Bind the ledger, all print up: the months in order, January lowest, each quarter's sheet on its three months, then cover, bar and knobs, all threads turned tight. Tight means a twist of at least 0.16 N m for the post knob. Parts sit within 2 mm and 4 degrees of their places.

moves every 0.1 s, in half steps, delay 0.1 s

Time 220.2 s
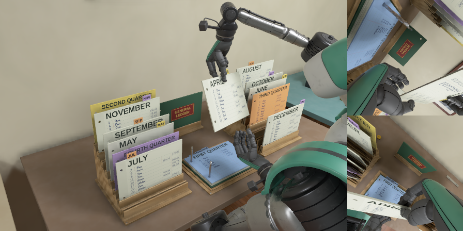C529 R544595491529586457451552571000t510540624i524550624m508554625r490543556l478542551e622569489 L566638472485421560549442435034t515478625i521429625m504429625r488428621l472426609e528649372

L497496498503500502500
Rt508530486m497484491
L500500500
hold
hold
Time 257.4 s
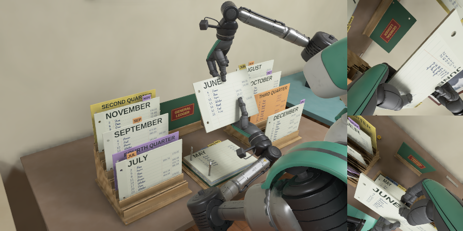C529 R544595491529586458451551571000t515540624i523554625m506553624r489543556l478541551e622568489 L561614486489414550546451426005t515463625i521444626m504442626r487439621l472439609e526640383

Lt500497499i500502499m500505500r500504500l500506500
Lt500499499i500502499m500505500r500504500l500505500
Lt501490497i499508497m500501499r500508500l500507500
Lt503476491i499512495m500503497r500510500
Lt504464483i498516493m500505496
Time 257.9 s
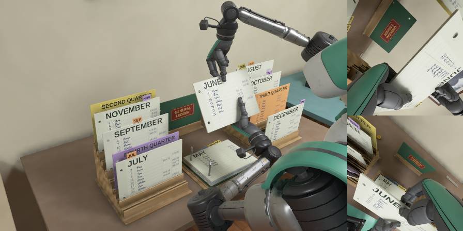C529 R544594491529586458451551571000t515540624i523554625m506553624r489543556l478541551e622568489 L561614486489414550546451426000t515463625i521449626m504447625r487447622l472449610e526640383

Lt505463482i498517492m500506497r501504498
Lm500504498r502505498l501502499
Rt501523490i499491497m499490495 Lt502463482
Rt500508497i500497499m500497498 Lt502465482i494519491r501505498
R501500498t500499500i500500499m500501500
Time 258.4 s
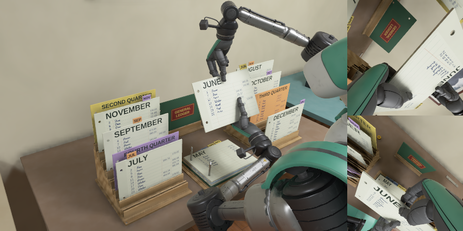C529 R544594491529586458451551571000t515540624i523554625m506553624r489543556l478541551e622568489 L561614486489414550546451426000t516461625i524448626m504448624r488450622l472451609e526640383

Rt500499500i499501500m500502500
Rt499499500i499501500
Rt499498500i500501500m500503500 Lt502467483i496522489r501505497
Rt499497499i500503499m500504500
hold
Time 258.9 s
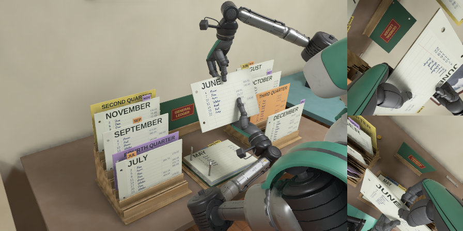C529 R544594491529586458451551571004t515537624i522557625m506555624r489543556l478541551e622568489 L561614486489414550547451426000t516460625i523446627m504448624r488450622l472451609e526641383

hold
Rt500499500
hold
Lt501468484i498524489m501505498r500503498
R500498500
R496486507i500499500
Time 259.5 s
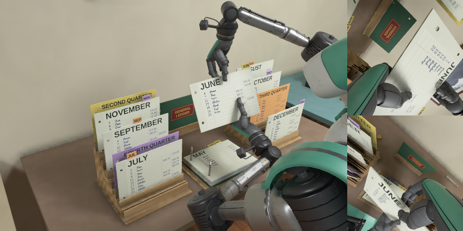C529 R544595491529586458451551570010t515534623i523560624m506558624r489543556l478541551e622568489 L561614486489414550546451426000t516459624i521445627m504448624r487451621l473452609e526640383

R489468515 L501502498
R475444525501502503500 L504524489495500497500
R458434529506502506500 L507548479489498496500
R429452515514504517500m500501500r500498504l500499503 L509552484479498493500
R402480498522504526500t500499501i501500501e457482471 L509544496470498488500t500469484
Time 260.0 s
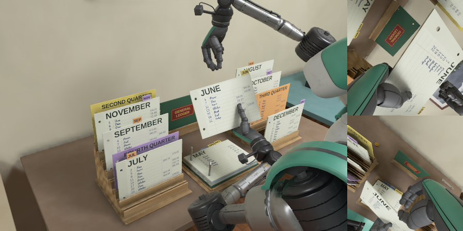C529 R539585496527587458451550571009t515534623i523559624m506558624r489543556l478541551e615564485 L561619485487417553546447429000t516459624i522445627m504447624r487451621l473452609e526643381

R390498487525506533500i501501501m500501501r500498507l501498506 L510538506467498486500
R390502484526508535500m500501501r500500504l501499504 L511536509465498485500
R389508481528508536500r500500504l500500502 L511536509465498485500
R387510476528506536500l500500502 L509536508465498485500
R384516465528506536500r500500502e461506476 L509536508464498487500
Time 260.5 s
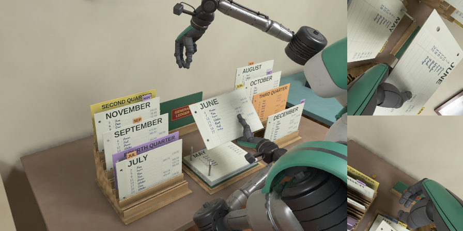C529 R509583494498598479446516582012t515533624i524560625m506560625r490541563l478540557e604562478 L564632486476440576538422451000t516459624i522445627m504447624r487451621l473452609e530646379

R386520454526508535500r500500502e458504469 L509536509464498487500
R389522445524506534500l501500501 L509536509465498485500e515498515
R393524438524506534500r500499501l501500501 L509536509465498485500e508488523
R399528434524506532500 L509534509465498485500t499470485i497525489e503480531
R406528434520506530500 L508534511465498485500e502474533
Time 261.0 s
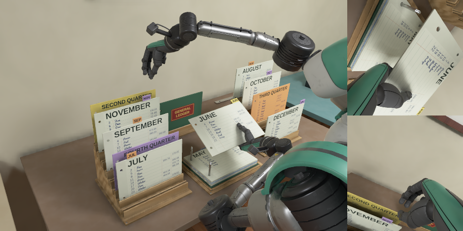C529 R482588484472596499450486585012t515533624i524560625m506560625r490541566l479539559e592564469 L566642489469467589529407476000t516459624i522445627m504447624r487451621l473452609e534646382

R424524444517504523500e450526454 L508534511465498485500e504470534
R444518457513502519500e462530465 L508532511465498485500e504470534
R472510477508502511500e479522484 L509526509470498488500e500470532
L505520507477500492500e497472526
L503510504489500496500e497480514
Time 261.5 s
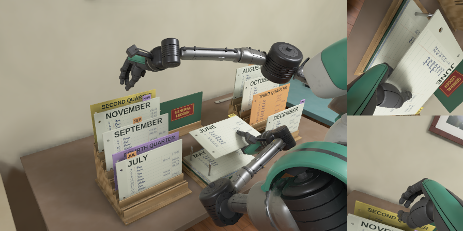C529 R465592472456589513457466584012t515533624i524560625m506560625r490540566l479539559e581570459 L568653492466501594516402507000t516459624i522445627m504447624r487451621l473452609e534640390

Le499492506
hold
R499500497
hold
R500500500
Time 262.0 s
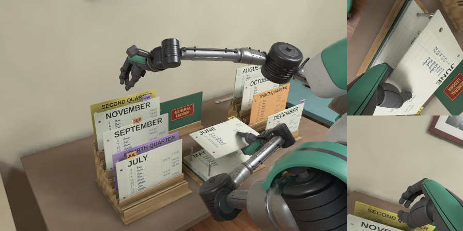C529 R464593472456589513457466584012t515533624i524560625m506560625r490540566l479539559e580570459 L568654492466504594515402510000t516459624i522445627m504447624r487451621l473452609e534637392

Lt498469485i497526488
R499502502
hold
hold
hold
R498516503 L489508491497494501500e494492503
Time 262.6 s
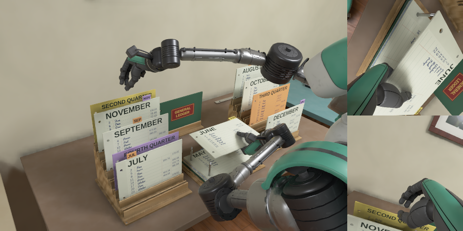C529 R464593473456589513457466584012t515533624i524560625m506560625r490540566l479539559e580570459 L568654492466504594515402510000t515459625i521445627m504447624r487451621l473452609e534637392

R494532506e495530509 L479516484496488500500e485486506
R492542509 L475520484496486500500e487490502
R494542510 L479520488497490501500
R496538507 L490514494497494501500
R499534502e498532508
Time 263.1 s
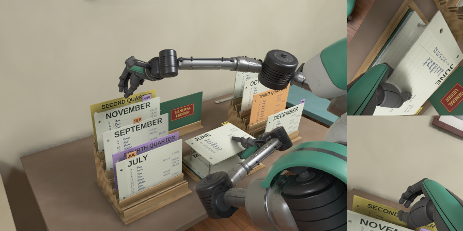C529 R463601475456589513457466584012t515533624i524560625m506560625r490540566l479539559e579575460 L563658489458507591514402514000t515459625i521445627m504447624r487451621l473452609e531636392

R500532500
R502528501
R500518500
hold
hold
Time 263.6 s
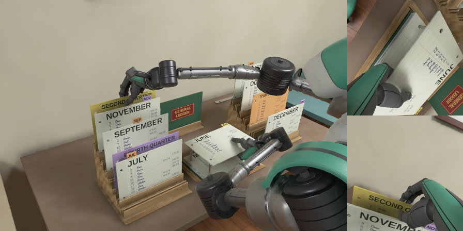C529 R463608475456589513457466584012t515533624i524560625m506560625r490540566l479539559e579581462 L563659489457508590514402515000t515459625i521445627m504447624r487451621l473452609e532636392

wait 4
R501498498
hold
hold
R500498500
hold
Rt500505500i500495500m500495500 L498502499502500501500
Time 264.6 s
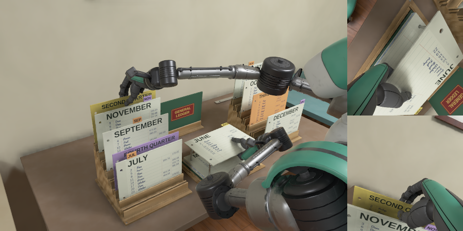C529 R463608475456589513457466584012t515533624i524560625m506560625r490540566l479539559e579581462 L563659489457507590514402515000t515459625i521445627m504447624r487451621l473452609e532636392

L498506499
Rt500505500i500495500m500495500 L501512498502500501500
Rt500505500i500495500m500495500 L501516498
Rt500502500m500497500 L501518498
Rt501512496i499495498m500495497r500500499l500500499 L500518500
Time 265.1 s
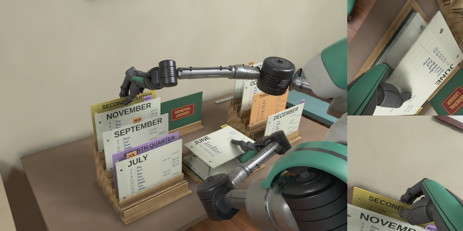C529 R463608475456589513457466584002t515538625i524555626m506555626r490540566l479539559e579581462 L563661489457506590514402513000t515459625i521445627m504447624r487451621l473452609e532637391

Rt503524489i497490495m499490493r500500497l500500497 L500518500
Rt504532483i496486492m499486491 L500518500
Rt504529485r500500497l501501497 L501514498
Rt505529485i497484492m499484491r500500497l501501498
Rt505528486i498484493l501501498 Lt499469484m500504498r501502499
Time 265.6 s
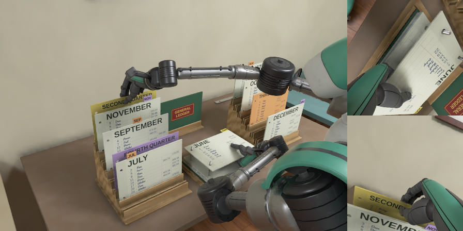C529 R463608475456589513457466584000t514542623i522554625m505554625r490540562l479540556e579581462 L563666489457506590514402513000t514460625i521446627m504447624r487450621l473452609e532638390

Rr500500497l500500498
hold
Rr500501497l500500498 L500496500504500493500t499484494i499513495m500502499r500501500
L497494501512500484500t500501500i500501500m501500500
L498494499518500476500i500499500m500499500r500499500l500499500
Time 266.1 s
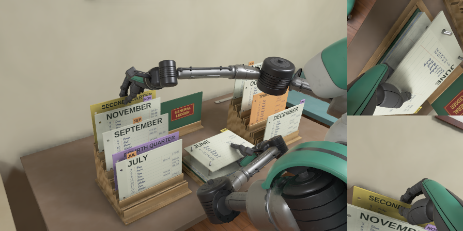C529 R463608475456589513457466584000t516541624i524553625m509554625r490540559l479540553e579581462 L563666489457506590513402513000t514460625i520445627m504447624r487450621l473452609e532638390

Rr500501498l500501499 L498492499520500472500t500502500i500499500m500498500r500498500l500498500
R500486500 L505490503515500481500t499501500i500496501m500498500r500497500l500497500
R502466501 L512490511510500499500t499502499i500496500m500497500r500497500l500496500
R504438505495496497500m496484491r500502499l500501499 L521490519506500510500t500507499i500490499m500491500r500490500l499488501
R506416510485492489500e498458478 L529488526506500515500t500512499i500491495m500488500r500490500l499486501
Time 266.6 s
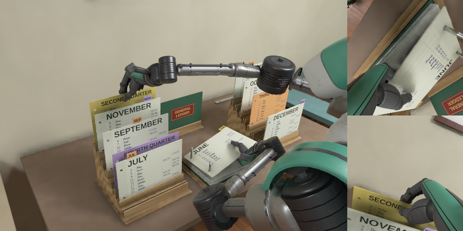C529 R462605475456589513457466584000t516541624i524553625m509554625r490542556l478541551e579580461 L563664490458501591497400499005t514463625i520441628m504444625r487448621l473449609e530640386

R524414523480492487500e508454493 L536490529505502512500t501513500i500483495m500485501r500487500l500485501
R552432538484492488500e534464533 L543494533504506505500i501485496m500491501r500490500l500491500
R578456557488494493500m501487492 L552496527503508499500i501488498r500491501l501492499
R591476567491496495500 L558498514501510498500i501500502l500494499
R596486570493498496500 L561500486499508497500i500507503
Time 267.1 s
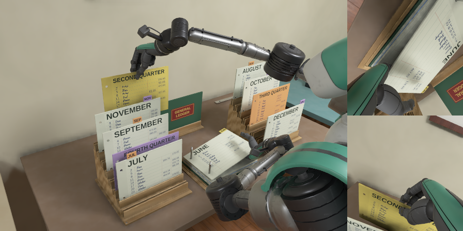C529 R475588483464593498449482584000t515541624i524553625m502552624r490543556l478542551e585571466 L575661497461494592503400495038t515477624i521420622m504428626r487430622l473429609e539639393

R596490565494498494500e584502570 L559502453497506496500r500499500
R594490562494498494500t504530485m504488494e583502560 L560502426497504498500i500506501e519540470
R594488562494498494500e582504550 L560504414i500505501e533556454
R595490563493498496500e581506543 L542494429504500505500e532554451
R597492564493498496500 L508482461515498511500e514536459
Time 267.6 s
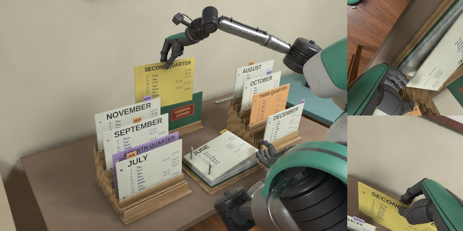C529 R496585498467594494447487584000t516541624i524553625m509552625r490543556l478542551e606572484 L588662485465497594501400497035t515478624i521428626m504428626r487428622l472426609e544646389

R596498549487498490500m496487492 L477470487524498518500i500500499e497522469
R593506522479498484500 L465464497529498521500e489516471
R585516492472498480500 L464464494531498522500e487516470
R573520472469498478500 L462466490531496522500i500499500e485516469
R565524461467498477500 L462470486531498522500e478510469
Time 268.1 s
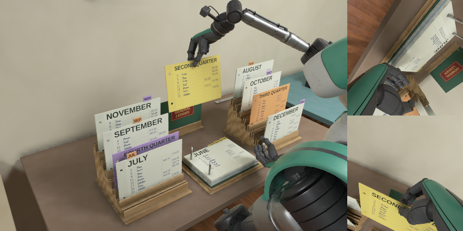C529 R521586507476595480446504584000t516541624i524553625m507552624r490543556l478542551e624574491 L585654480466473590516404477034t515478624i521429625m504428626r487428622l472426609e544652380

R561528456465498476500 L462474486531498522500
R560528458466500474500 L461476487531498522500
R560528458466498474500e520506502 L461476487529498521500
R553524463469498478500e519504504 L462474486529498521500
R543520469475500484500 L462474486529498521500
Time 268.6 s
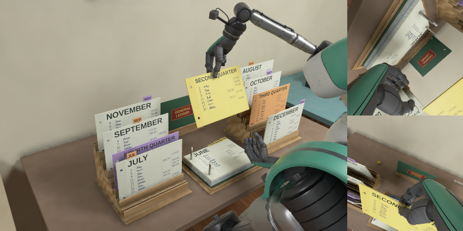C529 R540593494496587450449541576000t516541624i524553625m507552624r490543556l478542551e631576493 L574645475473442577535420452034t515478624i521429625m504428626r487428622l472426609e536653374

R528512479484500488500 L462474486531498522500
R515508490 L462476486529498521500
L465478489526498519500
L473482492521498516500
R498498499 L482488495515498511500
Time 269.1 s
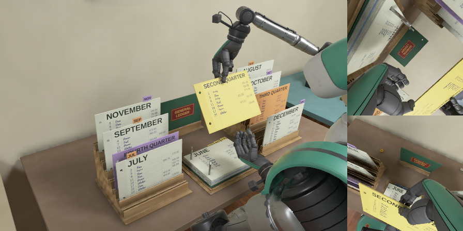C529 R545595491501582442452551571000t516541624i524553625m507552624r490543556l478542551e634578493 L565638472485421559548442435034t515478624i521429625m504428626r487428622l472426609e528649372

hold
L498498499502500501500
hold
hold
L500468516500502496500t500495500i500504500m500505500r500506500l500506500
L498434533499506493500
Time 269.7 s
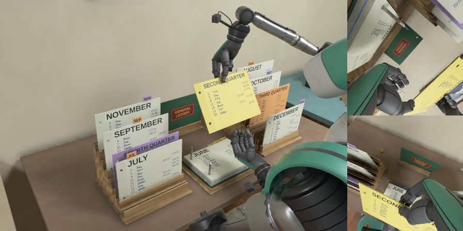C529 R545595491501582442452551571000t516541624i524553625m507552624r490543556l478542551e634578493 L564637471487418556550446432034t515478624i521429625m504428626r487428622l472426609e527648372

Rt502530485i496486494m498487494 L494414547499506493500t500495500i500504500m500505500r500506500l500505500e490472534
L491416552t500496500i500504500m500506500r500506500l500505500e493468537
L489426549t500496500i500504500m500505500r500506500l500505500e498472536
Ri499484493m502489494 L490442538t500496500i500504500m500506500r500506500l500505500e499478527
Ri499483492 L494468522t500496500i500504500m500506500r500506500l500505500
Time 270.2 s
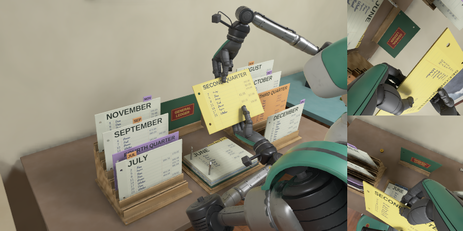C529 R545595491501582442452551571000t514541624i521554625m502551625r490543556l478542551e634577493 L562619482485419556546444431019t515471624i521435625m504437626r487438622l472435609e525642380

L499486506t500496500i500504500m500506500r500506500l500505500
Rt502530485i496487494m500487493 Lt500496500i500504500m500506500r500501500l500505500
Lt500495500i500504500m500506499l500505500
Lt499495500i500504500m500503499l500505500
Lt499495500i500505500m500500499l501504500
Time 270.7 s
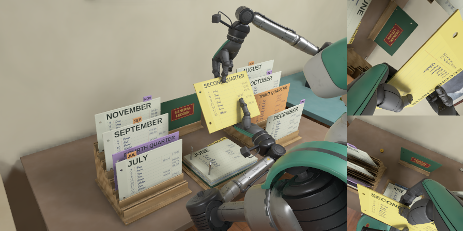C529 R545595491501582442452551571000t515540624i524552625m509552625r490543556l478542551e634578493 L561614485485419556546444431006t516464624i521441625m504445626r487443622l472443609e525641382

Lt500495500i500505500
Lt500495500i500505500
Lt501493498i499503499m500502499r500502499l500502500
Lt502482492i499509496m500506498r501503499
Rt501524489i497490496m497489494 Lt504471485i499515492m500509496r501504498
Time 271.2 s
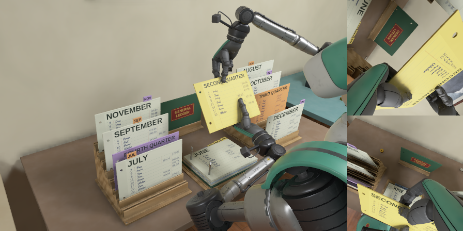C529 R545595491501582442452551571000t515540624i524553625m509552625r490543556l478542551e634578493 L562615485486419556546444431000t515460625i521445626m504445625r487443622l473447609e525641382

Rt500508497i499497498m499497498 Lt504469484i499517492r501504499l501502499
Rt500499500i500500499m500501500 L500500500m501509496l501502499
Ri500501500
Rt499499500i500501500m500502500 Ll500501500
Rt499498500i500502500m500502500 Lt502470484i495517492m500508496
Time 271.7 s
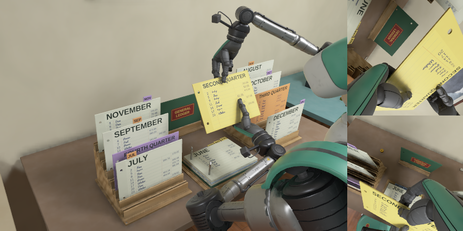C529 R545595491501582442452551571001t516538624i524554625m509553625r490543556l478542551e634578493 L562615485486419556546444431000t517458624i524446625m505447625r488447621l473448609e525641382

Rt499495500i500505500m500507500r500499501l500499501
Ri500506500m499506500r500499502l501497503
Ri500504500m498504500r500498506l500499504 Lt503472486i500519491r500502499
Rt500499500r500499504l501498504
Ri500499500r500497504l501499506
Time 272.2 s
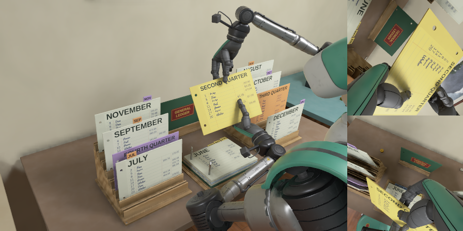C529 R545595491501582442452551571012t515534624i524560625m508560625r490542557l478540552e634578493 L561615485485419556546444431000t515457623i518444626m504447625r488448620l473449609e525641382

Rr500499505l501499504 Lt499470485i492517492
R500498500
R501488507l500500501 Lt499469484l501502499
R499472518l500500501 L501502498498500499500i496519491l500501500
R493450528502500501500r500500501 L505522487497500498500
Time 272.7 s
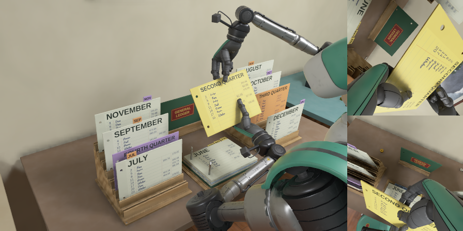C529 R545594491501582442452551571012t515533624i524560625m507560625r490540565l479539559e633577493 L561615485485419556546444431000t517458624i523445625m504447625r488448620l473449609e525641382

R486440524505500503500 L510544478491500495500t500472485
R470464481517502510500 L511550485482498492500
R452498430528504516500 L507542499473498487500
R443522397532504520500e497494498 L508538507469498485500
R442528392532504520500e487490495 L509536509468496484500
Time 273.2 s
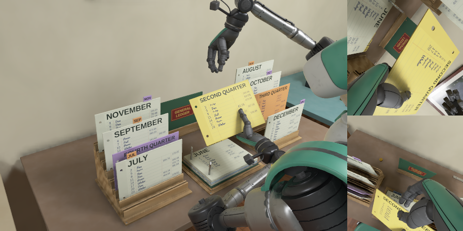C529 R538586490496587451450540577012t515533624i524560625m507560625r490540566l479539559e629573492 L563624483480427566543433439000t514457624i516444625m504447625r488449620l473450609e527644379

R441532396531504522500e474490493 L510538510467496486500
R439536400529504521500e458490488 L509538512467498486500
R435540404528504520500 L507536513467498486500
R431546411529504518500 L507536513468496484500
R429556419527504517500 L508536511468496484500t501473486m500507497l500501500e513494521
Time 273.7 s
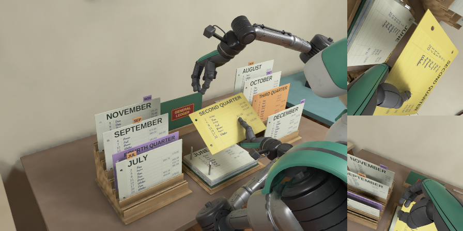C529 R524594467479595475449512585012t515533624i524560625m507560625r490540566l479539559e620570489 L565634486471450582535415460000t515457623i516444625m504447625r488449620l473450609e532647380

R425560426525504516500 L508536511466498483500e504482530
R423566434523504515500 L507534513465498485500e499474534
R420568442523504515500 L506534515467498486500e504472534
R423568445522504514500 L508534514468498487500e505472532
R430564449520502513500 L507534513469496485500t500473486i503521490l500499500e506472531
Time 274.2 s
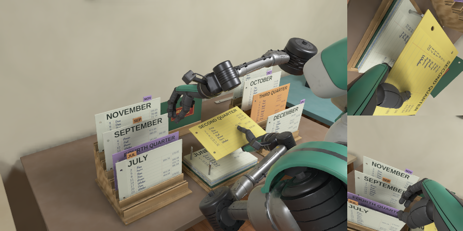C529 R502611447464593500453482586012t515533624i524560625m507560625r490540566l479539559e598572478 L566646490464483592522403491000t514457623i516444625m503447625r488449620l473451609e534643387

R443552459516502512500 L506528510473496487500e506476526
R458538472513502510500 L504518509480498491500e505482519
R477520487 L503510504489500496500i498519491l500501500e501490510
R493506496 L502502501
hold
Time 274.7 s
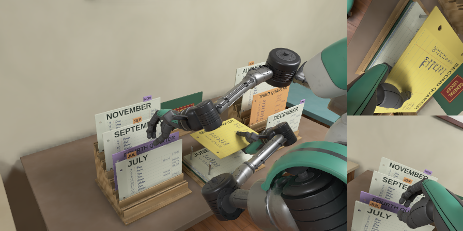C529 R488622438457589512456467584012t515533624i524560625m507560625r490540566l479539559e584576466 L567653492461505592514402511000t515458624i523445625m504447625r488448620l473449609e536637393

Li496517492r500502499
hold
hold
R495516504 L488506493503504495500i499519491e475496488
R492534509 L476514486504506489500e450490479
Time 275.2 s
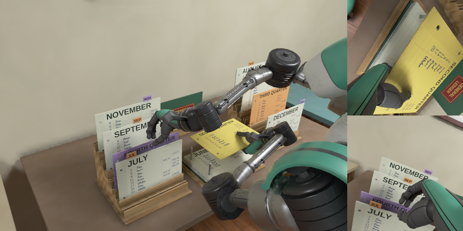C529 R488623438457589512456467584012t515533624i524560625m507560625r490540566l479539559e584576466 L568653492462505592514402511000t515457624i521445625m504447625r488448620l473450609e536637393

R490544510 L470520483503508486500e445488476
R491544509 L477520487503506490500t500474487i503522490l500499500e460494477
R494538506 L488512493503504495500
R500534504
R501532503 Li498519492l500501499
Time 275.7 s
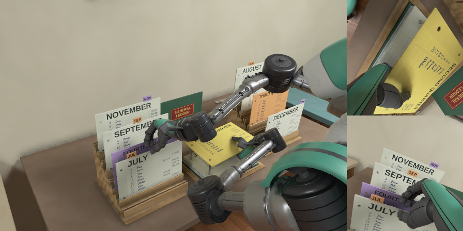C529 R486632440457589512456467584012t515533624i524560625m507560625r490540566l479539559e582581466 L562658489467505594506400508000t514458624i521445625m504447625r488448620l473449609e526636388

R499530502m499502501
R499522502 Lt498472486i495516493
R498512503m499504502 Lt499469485i492510495
L499502502i494512494m501506497
Lt502472486i499518491m501507496
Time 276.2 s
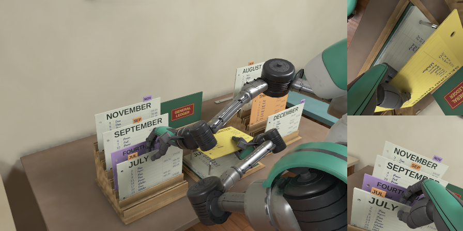C529 R486638440456589513456467584011t515533624i524560625m506558625r490540566l479539559e582584466 L563658489467505594505400508000t513459624i522447625m504447625r488448620l473449609e526636387

Rm500504501
hold
Rm501504501
L498500503
hold
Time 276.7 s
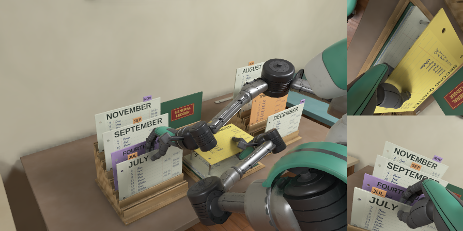C529 R486638440456589513456466584012t515533624i524560625m506559625r490540566l479539559e581584466 L563658489467505594505400508000t513458624i523445625m504447625r488448620l473450609e526636388

Rm500505501
hold
hold
L497500501500496500500t503473486r500502499l499500500
Rm500505501 L498500499502494501500
L498500499503492504500
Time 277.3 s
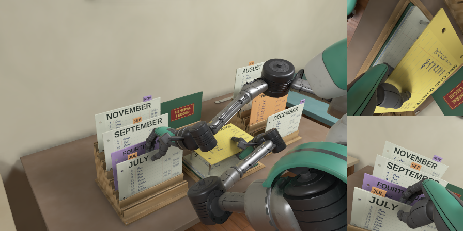C529 R486638440456589513457466584012t515533624i524560625m506560625r490540566l479539559e581584466 L562658489465505594505400507000t514458624i523445625m504447625r488448620l473449609e526636388

L498502499501494503500
L497502501502496501500
hold
Rm501506501
Lt503473487i497519491r501503499l501501500
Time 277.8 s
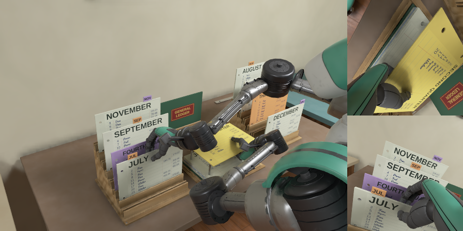C529 R486638440456589513457466584012t515533624i524560625m506560625r490540566l479539559e581584466 L562658489462503592506400506000t514458624i523445625m504447625r488448620l472449609e527636388

Rt500503500i500498500m500500501
Rt500506500i500496501m500497501 L499504502497500501500
Ri500496500m500496500 L498510503
Rt500505500i500495500m500495500 L498516503
Ri500494500 L499518502
